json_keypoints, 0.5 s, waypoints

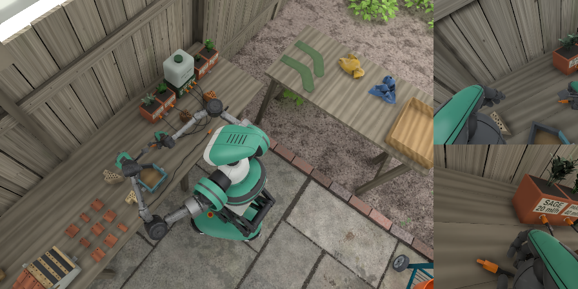R 578 104 21, 11 20 -97, 85 -53 -1, 17, tips 17 24 106, 17 69 107, 6 44 74, -10 40 66, -22 39 59. L 490 336 307, -1 -23 -97, -100 1 1, 96, tips 15 12 123, 21 -106 124, 4 -106 125, -13 -107 122, -28 -104 102. Base. Camera -85 553 1678, 20 -37 -91, -79 -61 8
{"right": {"points": [564.7, 79.3, 137.9, 562.2, 113.8, 21.5, 593.9, 93.9, 20.9], "thumb": [17.2, 24.1, 106.3], "index": [17.1, 69.4, 107.4], "middle": [6.0, 43.8, 73.7], "ring": [-9.6, 40.1, 66.2], "little": [-21.7, 39.1, 59.4]}, "left": {"points": [491.3, 364.0, 423.5, 432.0, 336.7, 307.3, 548.0, 336.0, 306.1], "thumb": [15.1, 12.0, 123.1], "index": [21.1, -105.7, 124.2], "middle": [4.0, -106.2, 125.3], "ring": [-12.5, -106.9, 121.5], "little": [-28.1, -104.4, 102.2]}, "base": [0.0, 0.0, 0.000]}

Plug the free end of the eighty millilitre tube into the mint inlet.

{"right": {"points": [572.2, 96.1, 113.3, 568.5, 130.7, -3.1, 601.1, 111.4, -3.7], "thumb": [17.2, 24.1, 106.6], "index": [17.1, 69.7, 107.4], "middle": [6.0, 43.8, 73.9], "ring": [-9.7, 40.8, 65.6], "little": [-21.6, 39.1, 59.4]}, "left": {"points": [491.3, 363.8, 423.4, 432.0, 336.5, 307.2, 548.0, 335.8, 306.0]}}
